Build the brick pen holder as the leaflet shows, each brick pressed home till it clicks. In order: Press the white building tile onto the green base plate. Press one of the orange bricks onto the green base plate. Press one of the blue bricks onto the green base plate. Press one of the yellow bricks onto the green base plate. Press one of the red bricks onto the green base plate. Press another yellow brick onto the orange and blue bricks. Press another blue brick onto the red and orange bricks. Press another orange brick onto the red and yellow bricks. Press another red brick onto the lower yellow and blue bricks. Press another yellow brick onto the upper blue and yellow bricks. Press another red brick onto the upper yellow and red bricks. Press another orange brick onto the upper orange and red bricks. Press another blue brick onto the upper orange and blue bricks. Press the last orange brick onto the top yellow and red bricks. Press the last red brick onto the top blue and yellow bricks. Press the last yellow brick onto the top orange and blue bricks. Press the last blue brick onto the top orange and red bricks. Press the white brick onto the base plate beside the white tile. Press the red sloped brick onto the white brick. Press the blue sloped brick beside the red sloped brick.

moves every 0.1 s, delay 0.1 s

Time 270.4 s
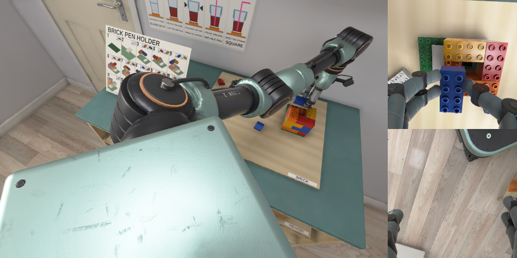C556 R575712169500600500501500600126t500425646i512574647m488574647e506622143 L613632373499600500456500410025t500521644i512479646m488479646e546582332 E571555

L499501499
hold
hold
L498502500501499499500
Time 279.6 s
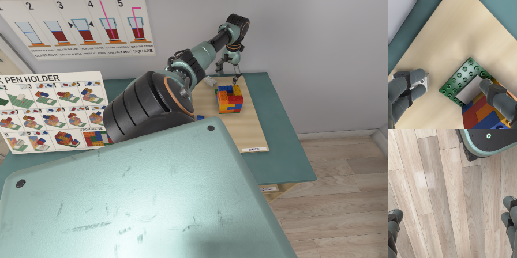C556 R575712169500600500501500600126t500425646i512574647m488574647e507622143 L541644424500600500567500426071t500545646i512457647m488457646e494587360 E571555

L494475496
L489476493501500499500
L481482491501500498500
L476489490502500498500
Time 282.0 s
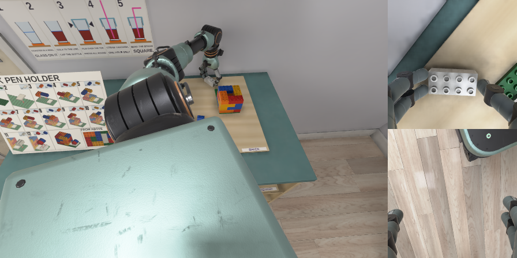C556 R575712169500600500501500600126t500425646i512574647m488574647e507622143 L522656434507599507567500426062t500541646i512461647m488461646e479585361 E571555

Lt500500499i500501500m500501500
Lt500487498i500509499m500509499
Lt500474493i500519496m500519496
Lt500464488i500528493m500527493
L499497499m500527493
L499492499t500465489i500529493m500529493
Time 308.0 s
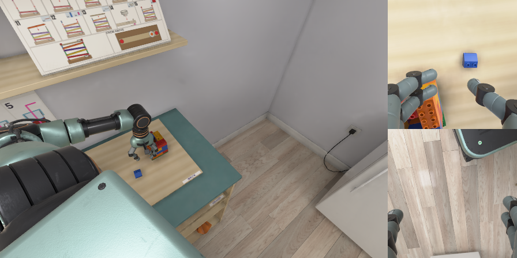C548 R597714216500600500448500585126t500425646i512574647m488574647e553624158 L444671360489599495410488459039t500529645i512472647m488473646e397585312 E539548

L485524489499500503500
L493513494
hold
hold
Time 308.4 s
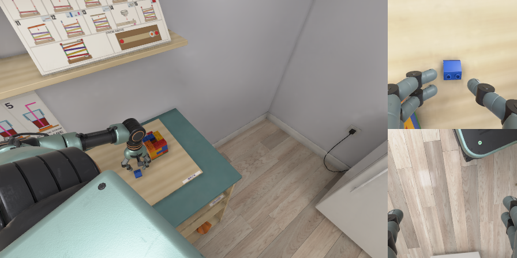C548 R597714216500600500448500585126t500425646i512574647m488574647e553624158 L436682356484599493410483460039t500529645i512472647m488473646e396591306 E539548

L501499499
L500500499
L497503498
L495508497
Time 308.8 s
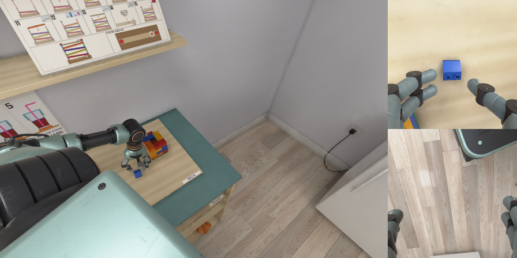C548 R597714216500600500448500585126t500425646i512574647m488574647e553624158 L436682356484599493410483460039t500529645i512472647m488473646e396591306 E539548

L496517498
L499524499
L501521499
L500513499
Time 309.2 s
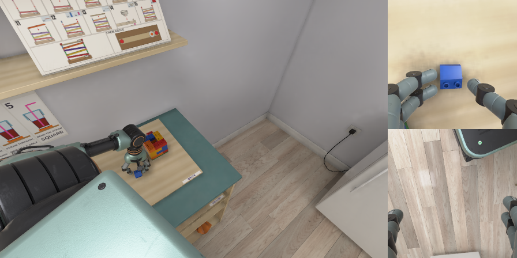C548 R597714216500600500448500585126t500425646i512574647m488574647e553624158 L434690355485599493410483460039t500529645i512472647m488473646e399598302 E539548

L500505499
hold
hold
Lt500496500i500503500m500504500
Lt500495500i500504500
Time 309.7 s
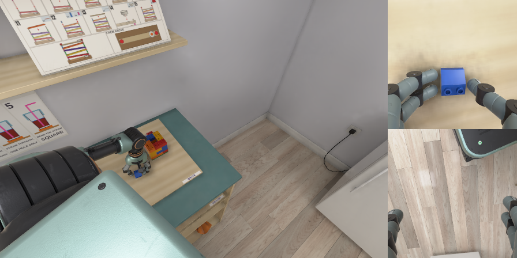C548 R597714216500600500448500585126t500425646i512574647m488574647e553624158 L434693355484599493410483460038t500529645i512473646m488473646e401602300 E539548

Lt500495500i500504500m500505500
Lt500495500i500504500m500504500
Lt500499500i500504500m500501500
Lt500497499i500502500m500502500
Lt500491497i500506498m500506498
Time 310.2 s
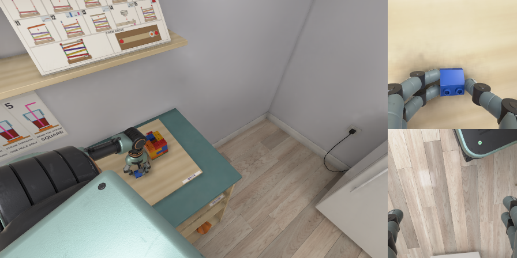C548 R597714216500600500448500585126t500425646i512574647m488574647e553624158 L434693355484599493410483460030t500524646i512477647m488477647e401602300 E539548

Lt500485495i500509497m500511497
Lt500485494i500511496m500512496
Lt500485495i500512497
Lm500513496
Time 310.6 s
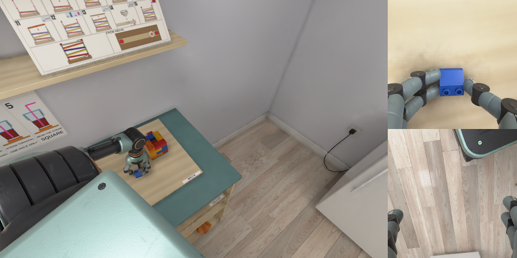C548 R597714216500600500448500585126t500425646i512574647m488574647e553624158 L434693355484599493410483460027t500522645i512477646m488478646e401602300 E539548

hold
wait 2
L499489500
L499477500500499500500
L500469503500492501500
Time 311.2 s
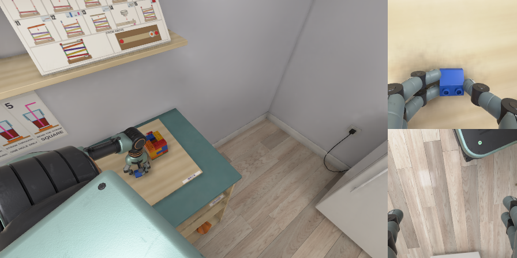C548 R597714216500600500448500585126t500425646i512574647m488574647e553624158 L434691355484599493410483460027t500522645i512477647m488478646e400601301 E539548

L500468508499482502500
L499470518497468503500
L498475525496456503500
L498479528495450503500
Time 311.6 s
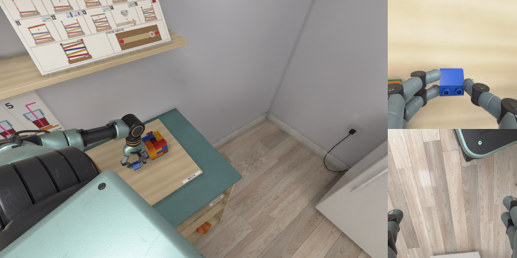C548 R597714216500600500448500585126t500425646i512574647m488574647e553624158 L434678359484598487425480437027t500522645i512477647m488478646e398591309 E539548

L498481528494447503500
L498484527494448502500
L497486527494448501500
L497488527494448500500
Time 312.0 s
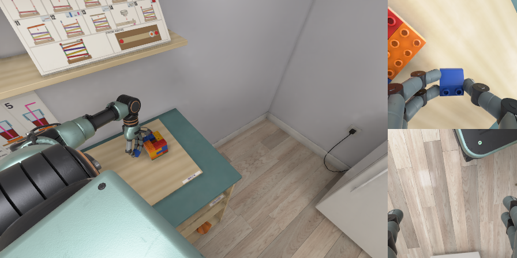C548 R597714216500600500448500585126t500425646i512574647m488574647e553624158 L433670371497596471489471405027t500522645i512477647m488478646e407595316 E539548

L496490527494448499500
L496492526495449498500
L496494525496449497500
L496496525497448496500
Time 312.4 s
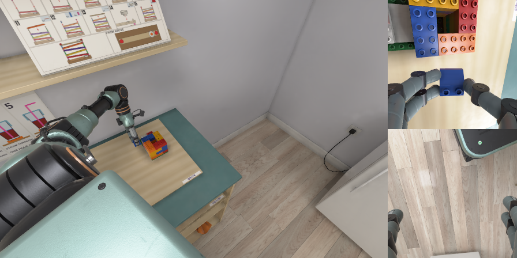C548 R597714216500600500448500585126t500425646i512574647m488574647e553624158 L432666383523592469556462427027t500522645i512477647m488478646e414594323 E539548

L496498525498447495500
L497500524499447494500
L497503523500449494500
L498507524501449494500
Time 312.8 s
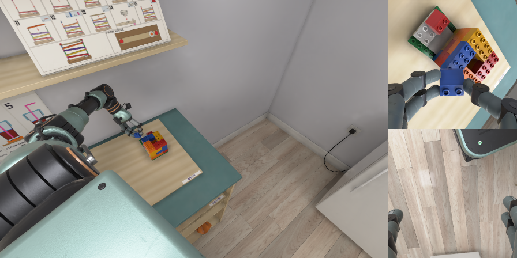C548 R597714216500600500448500585126t500425646i512574647m488574647e553624158 L432666394545589492588454487027t500521645i512477647m488478646e410591323 E539548

L499512522502452494500
L500518515502464496500
L500522509502478498500
L501523504502490499500
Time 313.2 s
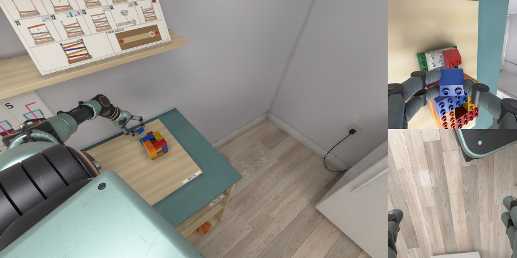C548 R597714216500600500448500585126t500425646i512574647m488574647e553624158 L431671405546585525574447542027t500521645i512477647m488478646e404590317 E539548

L501521501501496500500
L501512499
L500503498
L500499498t500487496i500513496
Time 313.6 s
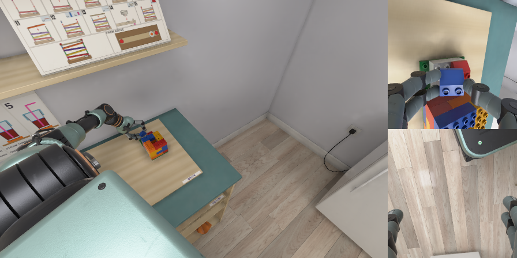C548 R597714216500600500448500585126t500425646i512574647m488574647e553624158 L431680406545584530569446549027t500521645i512477647m488478646e408597316 E539548

hold
hold
hold
L501499499
hold
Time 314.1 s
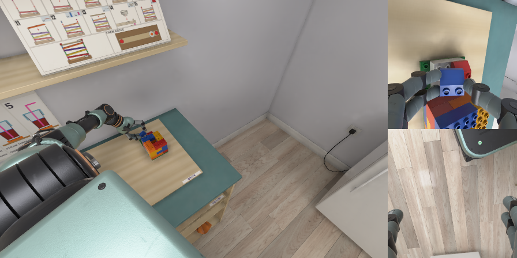C548 R597714216500600500448500585126t500425646i512574647m488574647e553624158 L431680406544584530569446548027t500522645i512478647m488478646e408597316 E539548

hold
hold
L501505499500500502500
L502511499499500504500
L502511499
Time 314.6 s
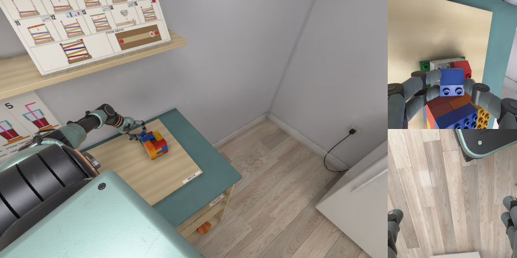C548 R597714216500600500448500585126t500425646i512574647m488574647e553624158 L431681406544585530570447548027t500522645i512478647m488478646e409598316 E539548

L501507499t500489497i500509497m500509498
Lt500496499i500503499m500503499
Lt500501500i500499500m500499500
Lt500502500i500498500m500498500
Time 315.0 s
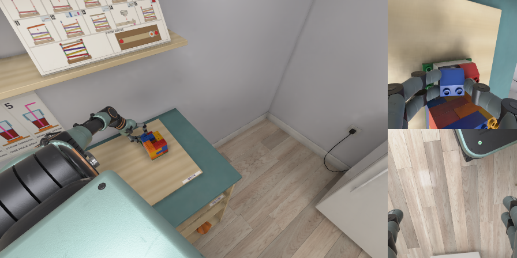C548 R597714216500600500448500585126t500425646i512574647m488574647e553624158 L432685406542586529571449549028t500523646i512478646m488478646e412600317 E539548

Lt500503500i500497500m500497500
Lt500504500i500496500m500496500
hold
Lt500503500
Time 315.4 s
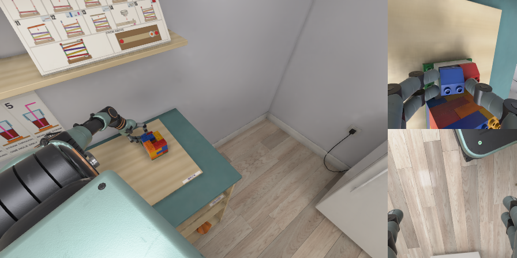C548 R597714216500600500448500585126t500425646i512574647m488574647e553624158 L432685406541586530571449549034t500526646i512474647m488475647e412600317 E539548

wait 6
L499498499
hold
hold
hold
L501497500
L503496501
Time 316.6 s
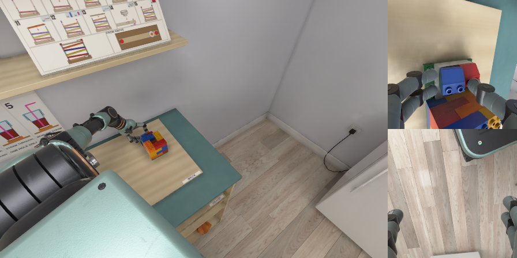C548 R597714216500600500448500585126t500425646i512574647m488574647e553624158 L431684406541586529571449549039t500529646i512472647m488473647e412600317 E539548

L504494501
L504495501
hold
hold
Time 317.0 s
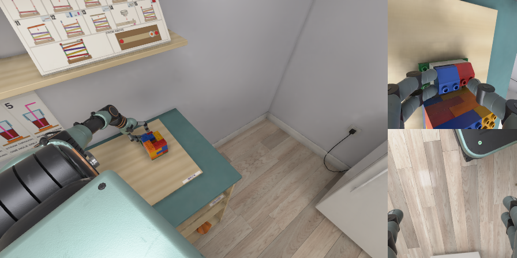C548 R597714216500600500448500585126t500425646i512574647m488574647e553624158 L433683407541586529571449549040t500529646i512472647m488472647e412600317 E539548

L500498499
hold
L501497499500500501500t500501500i500499500m500499500
L502489500495500506500
L503481501491500512500
L507482506489499515500
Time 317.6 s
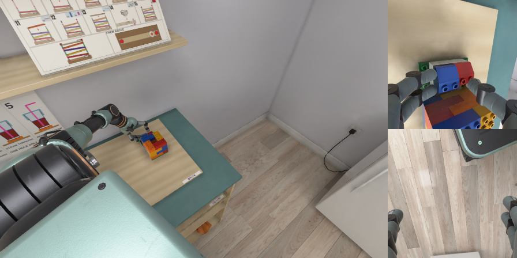C548 R597714216500600500448500585126t500425646i512574647m488574647e553624158 L433682407539588527573453550041t500529646i512471647m488472647e412599318 E539548

L512490510489499515500
L514496511493500509500
L511499507
L505503502499500501500
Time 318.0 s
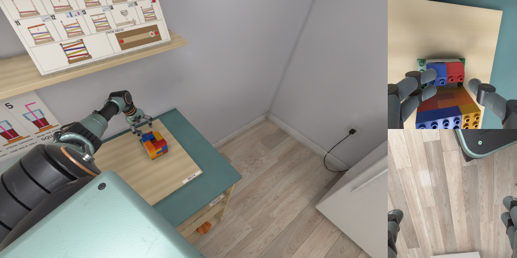C548 R597714216500600500448500585126t500425646i512574647m488574647e553624158 L436677411521597514579474556041t500530646i512471647m488471647e421599325 E539548

L501506499
L500510499
L500512499
L500514499
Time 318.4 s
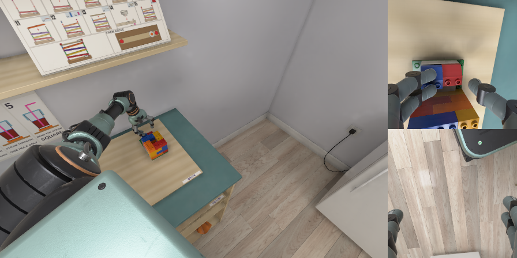C548 R597714216500600500448500585126t500425646i512574647m488574647e553624158 L438680412521597513579475556041t500530646i512471647m488472646e426600328 E539548

L501516499m500496502
L501516499m500494503
L502516500m500492504
Lm500490504
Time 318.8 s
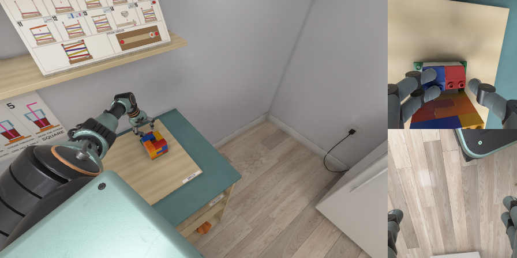C548 R597715217500600500448500585126t500425646i512574647m488574647e553625160 L437682413519597513580477556038t500530646i512471647m488477644e429600332 E539548

Lm500488505
Lm500487506
Lm500485506
L503515499m500484506
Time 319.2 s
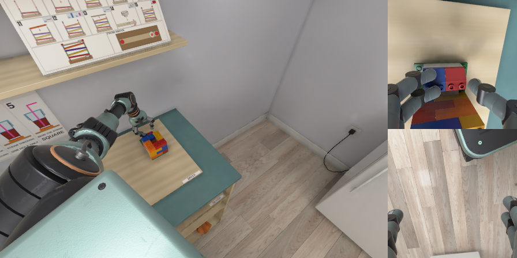C548 R597715217500600500448500585126t500425646i512574647m488574647e553625160 L437682413519597513580477556039t500530646i512471647m488477644e430600332 E539548

L502517500m500483506
L502518500m500482506
Lm500480506
Lm500479506
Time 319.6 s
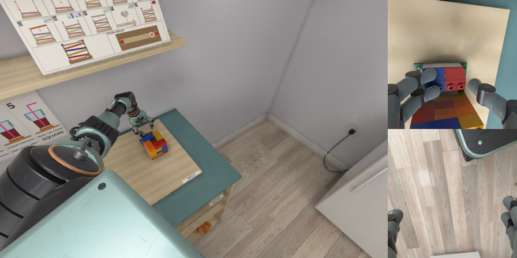C548 R597715217500600500448500585126t500425646i512574647m488574647e552625160 L436682414519597513580477556039t500530646i512471647m488477644e431599333 E539548

Lm500478506
L502517499m500477506
L502509500m500476506
L501499499m500476506
L501491498m500477504
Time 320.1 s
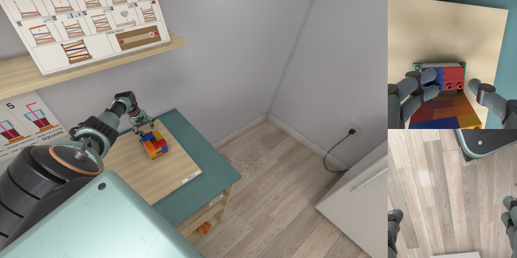C548 R597715217500600500448500585126t500425646i512574647m488574647e553625159 L437681414519597513580477556040t500530646i512471647m488474646e430599332 E539548

L500486496t500501500i500499500m500479502
L504475491500500501500t500509500i500491500m500477497
L509465485498500504500m500487497
L518462476494500508500m500506497
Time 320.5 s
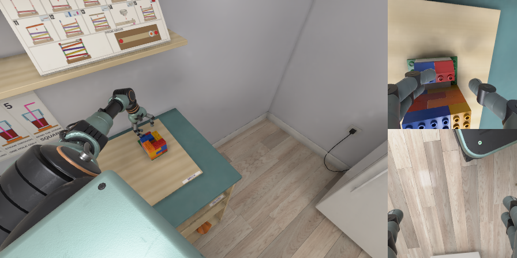C548 R597714216500600500448500585126t500425646i512574647m488574647e553624157 L438675411519597512579477556055t500532646i512469647m488451650e423599326 E539548

L525462468491500513500m500515498
L522467471491500512500m500514499
L515473481494500508500m500508499
L508482490
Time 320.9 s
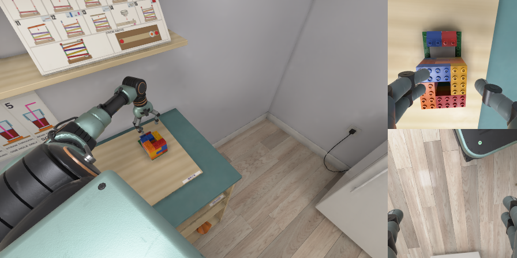C548 R597714216500600500448500585126t500425646i512574647m488574647e553624158 L446660400504600503582495558061t500539646i512463647m488458647e417598324 E539548

L502493496498500501500
L499498498499500500500
hold
hold
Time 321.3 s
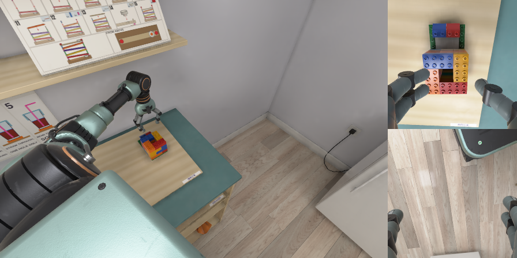C548 R597714216500600500448500585126t500425646i512574647m488574647e553624158 L448656398500600500582500558059t500539646i512462647m488462647e418597324 E539548

hold
hold
hold
hold
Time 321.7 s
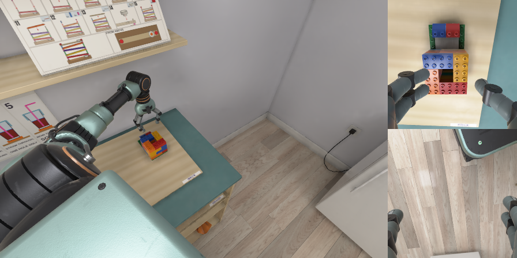C548 R597714216500600500448500585126t500425646i512574647m488574647e553624158 L448656398500600500582500558059t500539646i512462647m488462647e418597324 E539548

hold
hold
hold
hold
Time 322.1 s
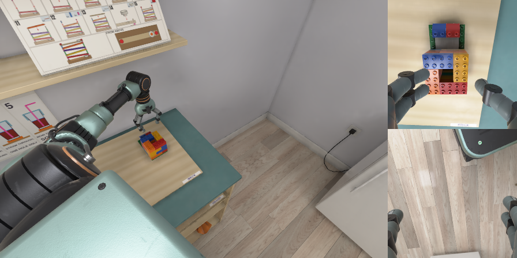C548 R597714216500600500448500585126t500425646i512574647m488574647e553624158 L448656398500600500582500558059t500539646i512462647m488462647e418597324 E539548

hold
hold
hold
hold
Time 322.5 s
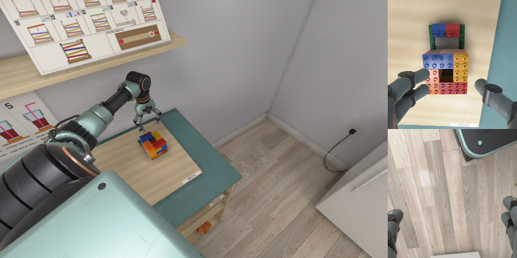C548 R597714216500600500448500585126t500425646i512574647m488574647e553624158 L448656398500600500582500558059t500539646i512462647m488462647e418597324 E539548

done
